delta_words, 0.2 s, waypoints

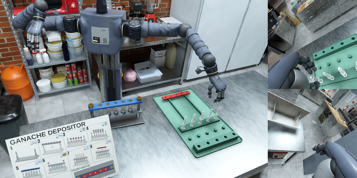R -527 512 1084, 0 100 0, -18 0 -98, 96, tips 15 -12 123, 21 106 124, 4 106 125, -13 107 122, -28 104 102. L 479 729 890, 0 100 0, -58 0 81, 25, tips 15 -27 124, 24 -67 125, 6 -67 126, -10 -40 66, -22 -39 60. Base. Camera 914, 1 60 80, 100 -2 0

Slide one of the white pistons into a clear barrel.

R right 0t500500500 L right 35 down 4 near 1 ccw 10 open 1t500500500i500500501m500500500r500500501l500500500 B500500500
